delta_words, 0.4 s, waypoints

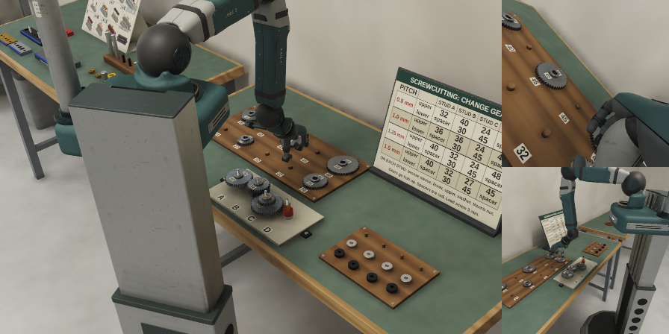R 29 1100 1660, 1 100 2, 64 -3 77, 23, tips 17 20 106, 16 73 108, 6 43 74. Base. Camera 1173, -5 56 83, 100 9 0

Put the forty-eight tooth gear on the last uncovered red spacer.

R right 127 down 37 away 26 cw 8 open 1t500500500i500500500m500500500
